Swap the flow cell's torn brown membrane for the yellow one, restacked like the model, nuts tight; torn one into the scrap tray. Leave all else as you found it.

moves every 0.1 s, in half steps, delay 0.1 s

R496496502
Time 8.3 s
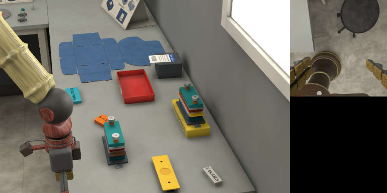C531 R451713481499600500520500402132e382567501

B502503500
B508510500
R499498503 B516519500
B524529500
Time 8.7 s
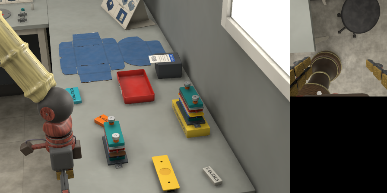C531 R452712483499600501520501402132e383567503

B530537500
B535543500
B539547500
B541549500
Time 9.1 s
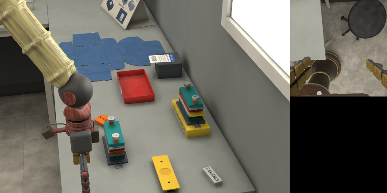C531 R462713501499600500521501402132e392567518

B540548500
B537545500
B532540500
B527533500
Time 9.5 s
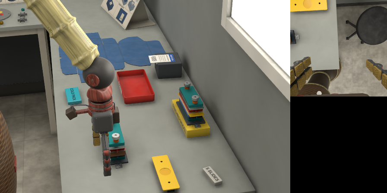C531 R473713523499600500520500402132e403567540

B520524500
B511514500
hold
hold
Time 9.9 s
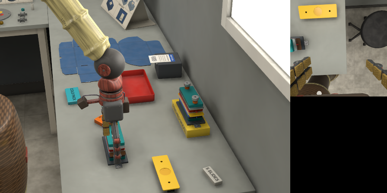C531 R478713533499600500520500402132e409566552

hold
hold
hold
hold
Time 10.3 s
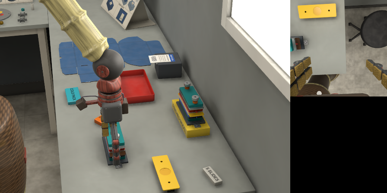C531 R478713532499600501520501402132e409567552

hold
hold
R494492511500496500500
R492486526500494500500
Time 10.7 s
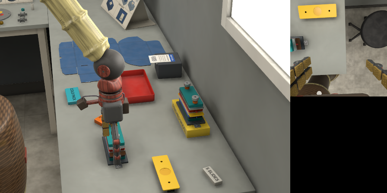C531 R478713532499600500520501402132e409567552

R490472549499488498500
R486462569499486498500
R481454588499484498500
R477454597500484500500
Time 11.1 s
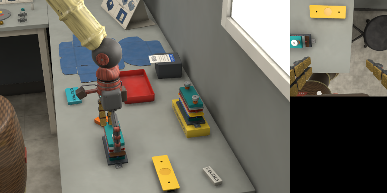C531 R475706545500600499530500405132e402562559

R477456603502482499500
R477458603502482499500
R477464606503482501500
R477470603503484501500
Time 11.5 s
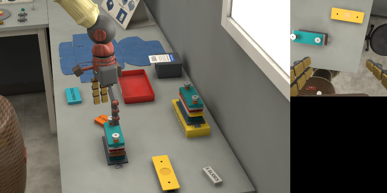C531 R472699563501600499540499408132e395559566

R478480594503484501500
R481486582503484501500
R486492564503482501500
R489496547503482501500
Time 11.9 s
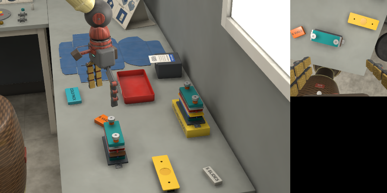C531 R468696582500600499550499413132e390556572

R493500528503484501500
R495500513503484501500
R498498505500486500500
R497498504500490500500
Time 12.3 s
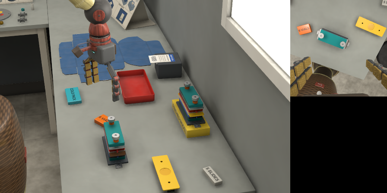C531 R467696587500600500560500420132e390556574

hold
hold
R498496496
hold
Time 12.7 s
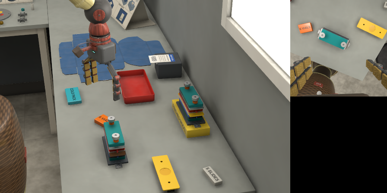C531 R467696588500600500562500422132e390556574

hold
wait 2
R498494496
hold
hold
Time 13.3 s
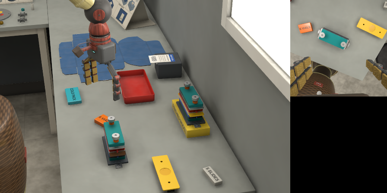C531 R467696588500600500562500422132e390556574

R496498497
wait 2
R501508497500518500460
R505522496502540499460
R507538497502570499460
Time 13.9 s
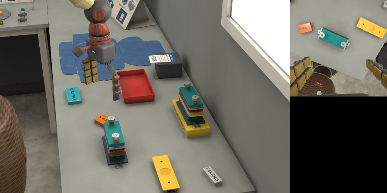C531 R467696587500600500559500420132e390556574

R509546496502594499500
R512550497500608500500
R511548495500610500460
R509548496502610499460
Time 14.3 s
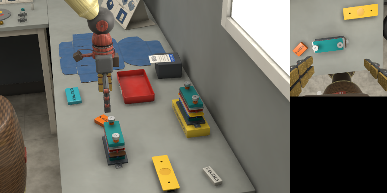C531 R469707587499600500494500400117e400561575

R509548496501610497460
R507548497501610497460
R509548496502612499460
R509548496502612499460
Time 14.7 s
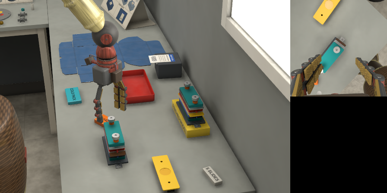C531 R471716587500600500432500426085e406565576

R509550496502612499500
R510550498501612497500
R505550497500612500500
R503546496500612500500
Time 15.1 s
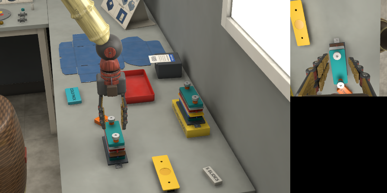C531 R474727586500600500400500496048e414571577

R503540496502610499500
R499530498501610497500
R499518498501606497500
R497508499500586500500
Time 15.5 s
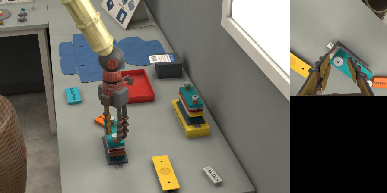C531 R474736586499600500426499567045e420576577

R497502499500560500500
R499498498500532500500
hold
R499496498
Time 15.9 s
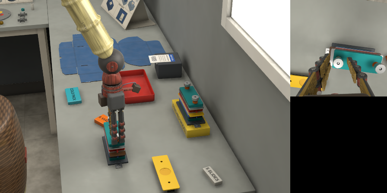C531 R474737586499600500463500593045e421577578

hold
hold
R499496498500498500469
hold
R499494498500496500500
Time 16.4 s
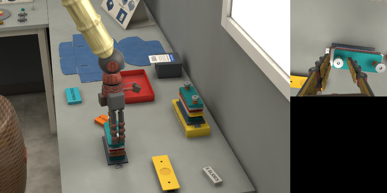C531 R474737586499600500463500593045e421577578

R498496496502488499500
R498496496500452500500
R496498497500412500500
R498496501499386498500
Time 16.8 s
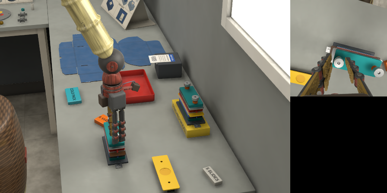C531 R474737586499600500436500577028e421577578

R497496499500380500500
R499496498500380500500
R498496496500380500500
R498496496500380500500
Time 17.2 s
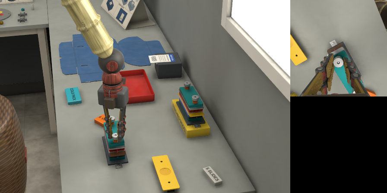C531 R474737586500600500400500505024e421577578

R499496498500380500500
R499496498498380501500
R499496498497380499500
R497496499499380498500
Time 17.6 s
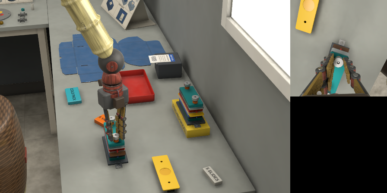C531 R474737586500600500422500437024e421577578

R497496499500382500500
R497496499498382501500
R497496499498380501500
R497496499498380501500
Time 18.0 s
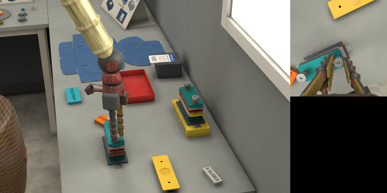C531 R475737586500600500494500400024e420577577

R497496499497380499500
R497496499497380499500
R497496499497380499500
R497496499497380499500
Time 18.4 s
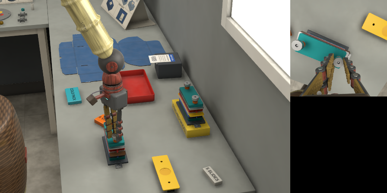C531 R475737586500600501570500428024e420577577

R496496500497380499500
R496496500497380499500
R495496498499380498500
R495496498499380498500
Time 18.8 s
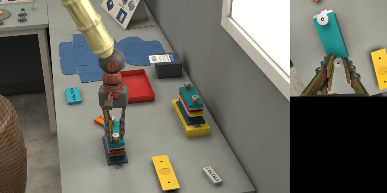C531 R475737586500600500600500503024e420577578

R495496498499382498500
R496496497499382498500
R496496497500380500511
R496496497498380501500
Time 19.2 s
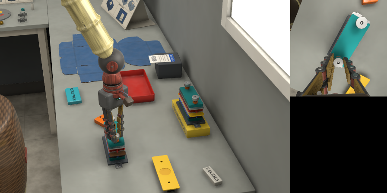C531 R475737586500600500565500576024e420577577

R496496497497388499500
R496496497499426498500
hold
hold
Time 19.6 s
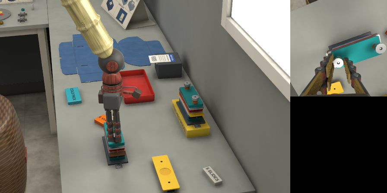C531 R474737586500600500507500600029e420577578

R499496498500500500500
hold
hold
hold
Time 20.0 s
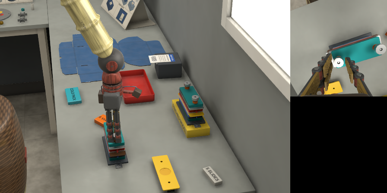C531 R475737586500600500507500600035e420577577

R496498497500546500500
R496498497500594500500
R497498499502618499500
R499496498502620499500
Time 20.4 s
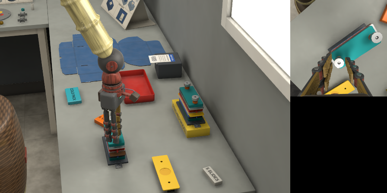C531 R474737586500600500546500589035e420577578

R499496498502620499500
R499496498500620500500
R499498498501620502500
R499498498503620501500
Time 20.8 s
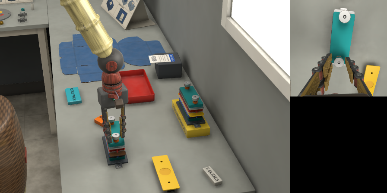C531 R474737586500600500597500526035e420577578

R499496498502620499500
R497496499500620500500
R497496499500620500500
R497498499502620499500
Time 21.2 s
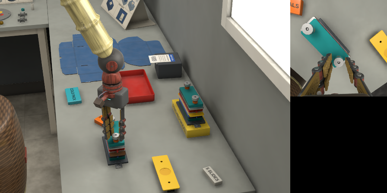C531 R474737586500600500584500446035e420577577

R499498498502620499500
R498496496502620499500
R499496498500620500500
R499496498501620502500
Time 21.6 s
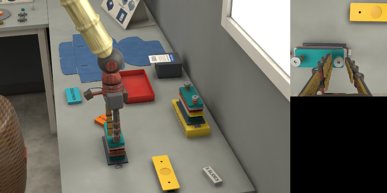C531 R474737586501600500516500401035e420577577

R499498498503618501500
R499496498502618499500
R497496499502620499500
R497496499500620500500
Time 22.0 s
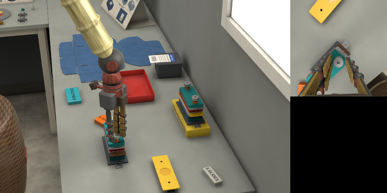C531 R474737586500600500438500421035e420577577

R496498497500620500500
R499498498500620500500
R499496498502620499500
R499496498502620499500
